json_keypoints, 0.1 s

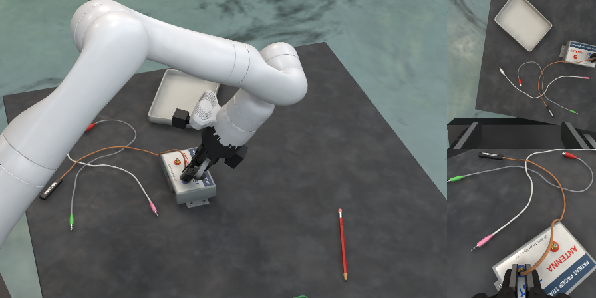R 539 -227 912, -34 36 -87, 72 70 1, 7. L 458 39 1180, 0 0 -100, 0 -100 0, 85. Camera 37 -1129 1903, 40 63 -67, 86 -51 4
{"right": {"points": [579.8, -270.8, 1015.5, 529.0, -236.6, 911.4, 548.7, -217.5, 911.7]}, "left": {"points": [458.0, 39.3, 1299.8, 458.0, -13.5, 1179.9, 458.0, 91.9, 1179.7]}}

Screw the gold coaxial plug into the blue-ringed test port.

{"right": {"points": [567.7, -279.2, 1014.4, 526.2, -233.8, 910.5, 547.6, -221.2, 910.5]}, "left": {"points": [458.1, 39.4, 1299.7, 458.2, -13.5, 1179.8, 458.2, 91.9, 1179.7]}}
